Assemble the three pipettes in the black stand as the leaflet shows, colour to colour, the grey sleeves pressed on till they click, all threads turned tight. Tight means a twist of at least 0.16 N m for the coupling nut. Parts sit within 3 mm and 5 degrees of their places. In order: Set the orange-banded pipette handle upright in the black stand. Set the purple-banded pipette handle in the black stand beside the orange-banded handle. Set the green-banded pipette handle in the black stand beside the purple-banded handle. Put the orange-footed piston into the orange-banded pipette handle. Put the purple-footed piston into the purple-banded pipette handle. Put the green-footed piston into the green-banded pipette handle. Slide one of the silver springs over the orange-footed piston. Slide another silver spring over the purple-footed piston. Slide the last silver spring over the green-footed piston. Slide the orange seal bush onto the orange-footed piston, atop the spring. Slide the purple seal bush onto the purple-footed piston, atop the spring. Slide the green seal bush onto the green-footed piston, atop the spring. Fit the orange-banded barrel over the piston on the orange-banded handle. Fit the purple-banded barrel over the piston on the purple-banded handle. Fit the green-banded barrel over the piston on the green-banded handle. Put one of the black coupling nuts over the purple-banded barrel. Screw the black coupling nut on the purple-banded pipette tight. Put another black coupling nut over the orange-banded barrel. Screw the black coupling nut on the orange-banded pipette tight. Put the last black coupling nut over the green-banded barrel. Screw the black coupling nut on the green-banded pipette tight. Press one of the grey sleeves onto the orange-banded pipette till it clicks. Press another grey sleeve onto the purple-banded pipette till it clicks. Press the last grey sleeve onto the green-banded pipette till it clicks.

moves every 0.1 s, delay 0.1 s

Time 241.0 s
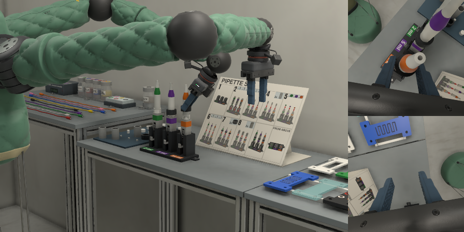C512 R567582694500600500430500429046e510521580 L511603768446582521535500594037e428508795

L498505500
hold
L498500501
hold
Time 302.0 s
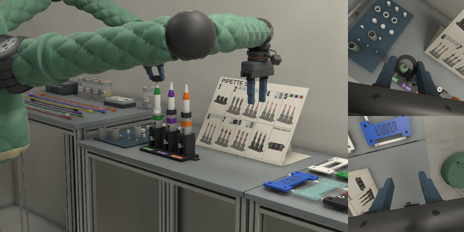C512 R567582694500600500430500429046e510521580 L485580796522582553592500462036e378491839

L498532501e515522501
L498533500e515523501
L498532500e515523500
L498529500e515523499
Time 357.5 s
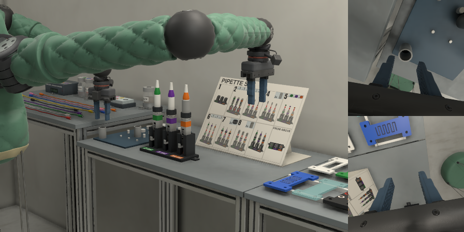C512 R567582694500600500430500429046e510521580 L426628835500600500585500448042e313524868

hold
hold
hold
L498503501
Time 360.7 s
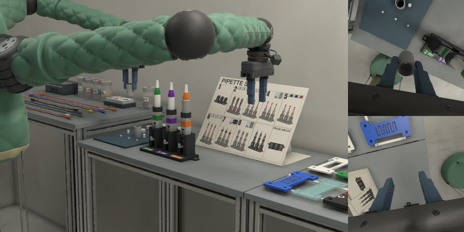C512 R567582694500600500430500429046e510521580 L461587808499600500585500448029e348502857

L534463473e541486481
L534463474e541487479
L534463473e541488477
L533463474e540488476
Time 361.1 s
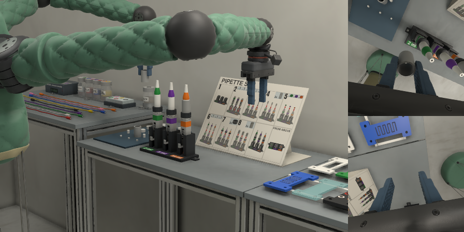C512 R567583694500600500430500429046e510521580 L475573799499600500585500448029e359497852

L534464473e540489475
L535469472e543492472
L536478472e544497472
L530502477e540507478
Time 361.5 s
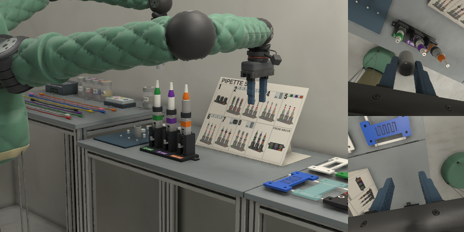C512 R567582694500600500430500429046e510521580 L492559785499600500585501448029e377489839

L520524484e533517487
L508530493e522520494
L501520499
L498509500
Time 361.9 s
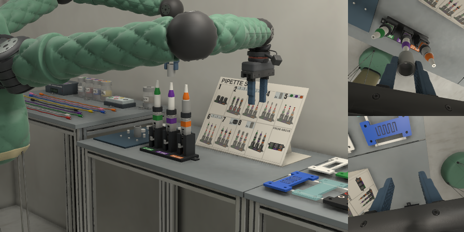C512 R567583694500600500430500429046e510521580 L498569781499600500585500448029e385494836

hold
hold
hold
hold
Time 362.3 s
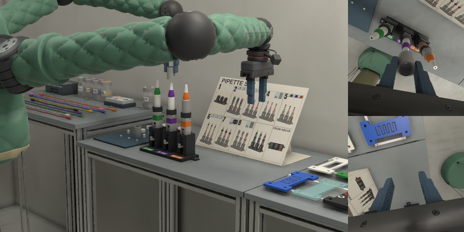C512 R567582694500600500430500429046e509521580 L498570781500600500585500448029e385494836

hold
L498499501
hold
hold
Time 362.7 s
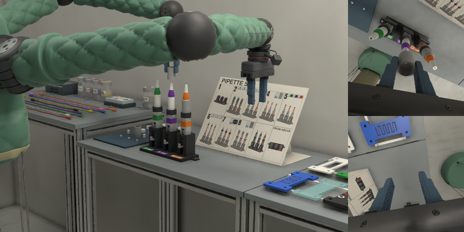C512 R567582694500600500430500429046e510521580 L499570781500600500585500448029e385494836

L498498500
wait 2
L498504501
L498510502
L498518502
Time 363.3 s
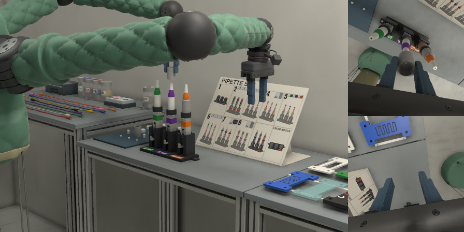C512 R567582694500600500430500429046e510521580 L498571781500600500585500448029e385495836

L498523501e512515499
L498527500e512516499
L499528500e513518499
L498530500e513521499
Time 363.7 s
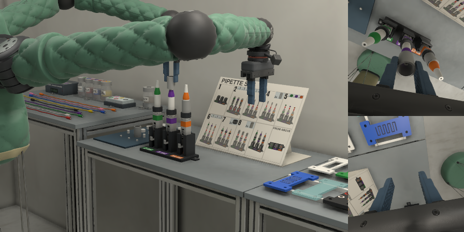C512 R567582694500600500430500429046e510521580 L498580782500600500585500448029e386499837

L498529500e513521499
L499525501e512520499
L498523501e511518499
L498519500
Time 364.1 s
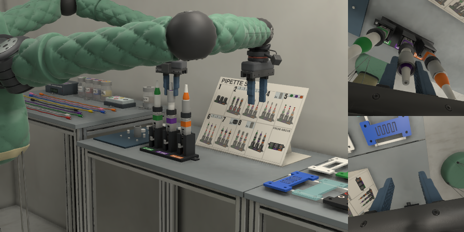C512 R567582694500600500430500429046e510521580 L498593782500600500585500448029e389505838

L498514500
L498511500
L498511500
L498512500
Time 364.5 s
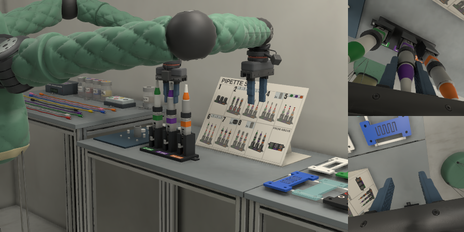C512 R567582694500600500430500429046e510521580 L498599782500600500585500448029e390508839

L499512501500500500500
hold
L498511501
L498506501
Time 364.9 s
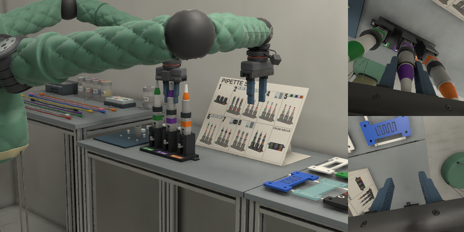C512 R567582694500600500430500429046e510521581 L499599782500600500585500448029e390509839

L497500501
L497495501e505499496
L498490500
L498489499
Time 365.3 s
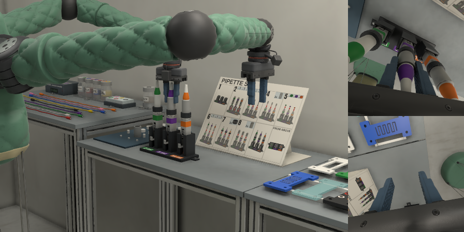C512 R567583694500600500430500429046e510521580 L499598782500600500585500448029e390507839

hold
L497496500
hold
hold
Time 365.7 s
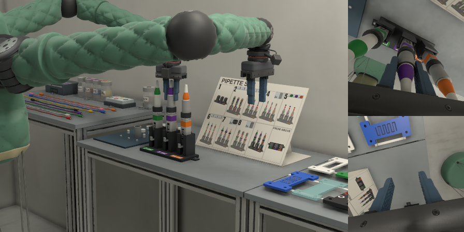C512 R567582694500600500430500429046e510521580 L498596782500600500585500448029e389506839

hold
hold
L499497499
hold
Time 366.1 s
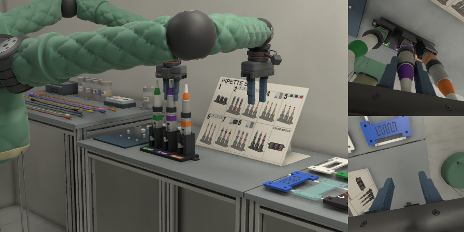C512 R567582694500600500430500429046e510521580 L498596782500600500585500448029e389506839

hold
hold
L498502500
L498505500
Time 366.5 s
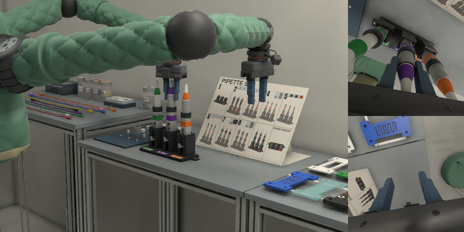C512 R567582694500600500430500429046e510521580 L499596782500600500585500448029e389506838

L498506500
L498505500500500500513
hold
L499500500
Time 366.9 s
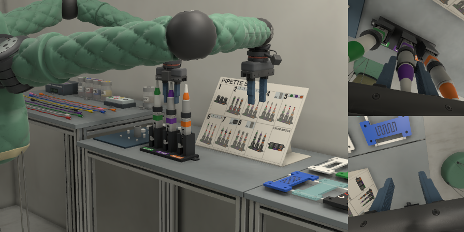C512 R567582694500600500430500429046e510521580 L498599782500600500585500448042e390508839

hold
L498498500
L498492501
L498484501
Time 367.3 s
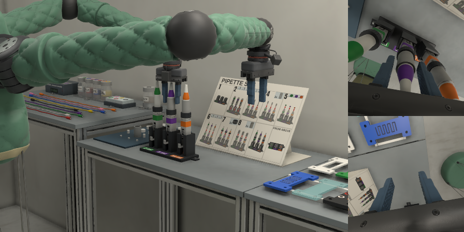C512 R567582694500600500430500429046e510521580 L498599782500600500585500448042e390508839

L498470500e502490494
L498458500e500484493
L497449502e498482494
L494448506e494483497
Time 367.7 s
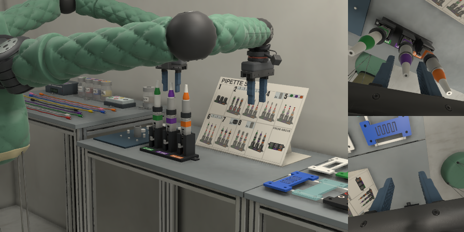C512 R567582694500600500430500429046e510521580 L498583782500600500585500448042e386500838

L488452517500499500500e487486503
L482463529500498500500e481492509
L476485538500498500500e477502516
L473504543500498500500e475510520
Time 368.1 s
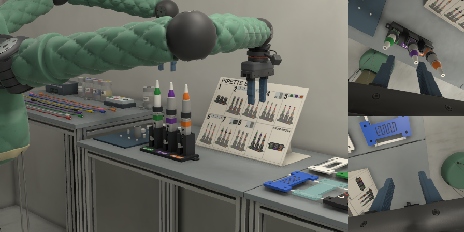C512 R567582694500600500430500429046e510521580 L493568790500600500586500449042e379494840

L473520542500498500500e478517520
L474526541500498500500e479519519
L475529538500498500500e481522518
L475529537500498500500e481521517
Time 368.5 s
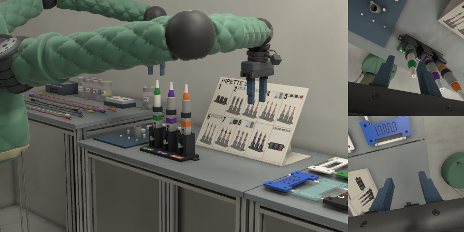C512 R567582694500600500430500429046e510521580 L482577808500600500588500452042e365498849

L474531539500498500500e480521516
L475528538500498500500e481520514
L474530539500498500500e481523514
L476531537500498500500e484522512
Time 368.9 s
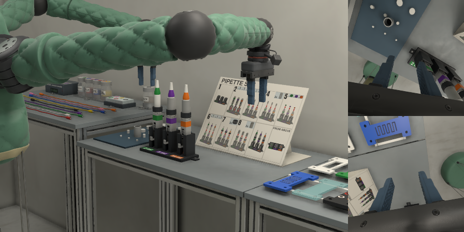C512 R567582694500600500430500429046e510521580 L472590824500600500589500454042e353505857

L478535533501498500500e489523510
L481540529e492525509
L486546521500499500500e500528507
L490549514e506528505
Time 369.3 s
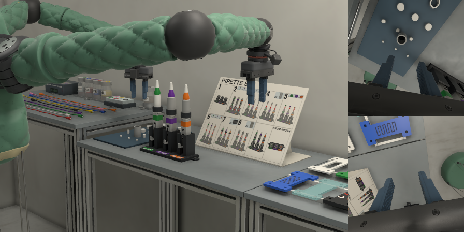C512 R567582694500600500430500429046e510521580 L464606837500600500590500456042e344514862

L494550507e511528503
L497545503e515527501
L499531500e515519499
L499519500
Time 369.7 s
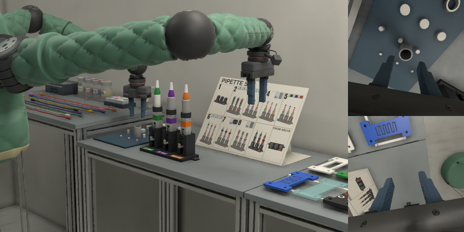C512 R567582694500600500430500429046e510521580 L462627840500600500590500457042e345524864

L498507500
hold
hold
L499499500
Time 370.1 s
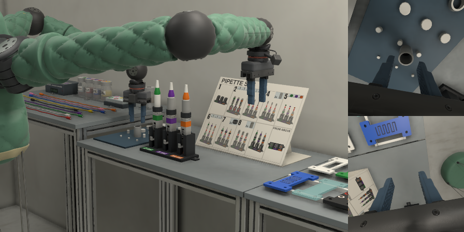C512 R567582694500600500430500429046e509521580 L462630840500600500590500457042e346526864

hold
hold
L498503500
L498508500
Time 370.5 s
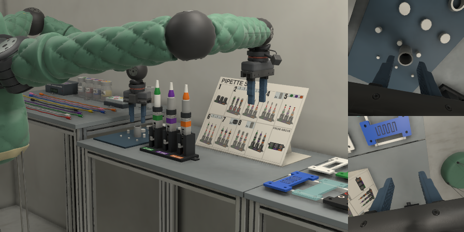C512 R567582694500600500430500429046e510521580 L462630840500600500590500457042e347526864

L498515500
L499518500
L498517500
L498512500
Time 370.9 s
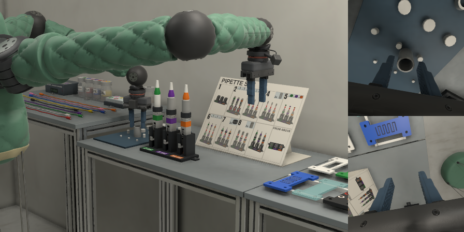C512 R567582694500600500430500429046e510521580 L462638840500600500590500457042e348531864

L499504500
L499500500
hold
L499499500500500500460
L499499500500500500460
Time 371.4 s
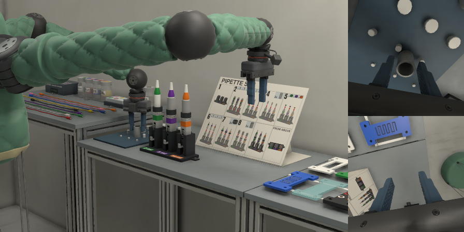C512 R567582694500600500430500429046e509521580 L462640840500600500590500457042e348532864

L499499500500500500460
L498499500500500500470
hold
hold
L499495500e507500498
